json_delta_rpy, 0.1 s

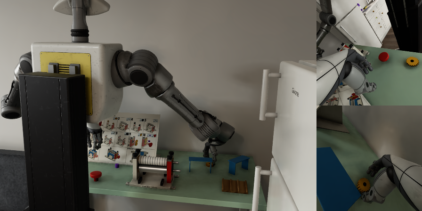R 713 -365 34, 3 3 -100, 74 67 4, 57, tips 13 14 134, 26 88 136, 7 87 135, -11 43 71. L 405 199 133, 1 0 -100, 34 94 0, 36, tips 14 -25 134, 26 -77 136, 6 -77 135, -11 -43 71. Base. Camera -945 -721 707, 91 37 -21, 38 -93 1

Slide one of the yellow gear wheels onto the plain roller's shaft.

{"right": {"position": {"x": -0.5, "y": 0.0, "z": -3.1}, "grip": 0.54, "thumb": {"thumb_x": 0.1, "thumb_y": 1.5, "thumb_z": 0.0}, "index": {"index_x": 0.0, "index_y": -1.6, "index_z": 0.0}, "middle": {"middle_x": 0.0, "middle_y": -1.6, "middle_z": 0.0}}}
